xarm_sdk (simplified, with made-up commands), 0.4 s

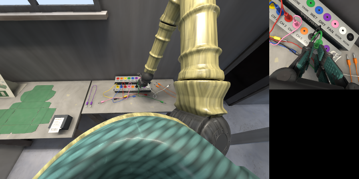R 557 -371 144, 39 -7 -92, -11 -99 2, 13. Base. Head -30 54. Camera 112 -40 836, 50 -29 -81, -51 -86 0
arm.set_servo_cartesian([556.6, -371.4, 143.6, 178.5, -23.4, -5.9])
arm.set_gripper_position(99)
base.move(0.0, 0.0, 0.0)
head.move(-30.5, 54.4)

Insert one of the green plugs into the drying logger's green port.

arm.set_servo_cartesian([578.8, -397.6, 116.1, 180.5, -28.8, -8.7])
arm.set_gripper_position(2)
head.move(-30.3, 54.3)
